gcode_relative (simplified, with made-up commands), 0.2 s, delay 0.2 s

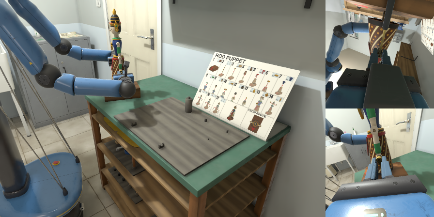R 543 -98 159, 7 100 0, 100 -7 1, 15. L 554 69 161, -7 -100 0, 100 -7 1, 15. Base. Camera 363 -1211 520, 31 84 -45, 94 -35 0

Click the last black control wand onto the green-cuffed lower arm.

T1 G91 G1 X0.1 Y2.6 Z0.8 A0.0 B0.0 C0.0 S0.3
T2 G91 G1 X-0.5 Y-1.2 Z0.3 A0.0 B0.0 C0.0 S0.3
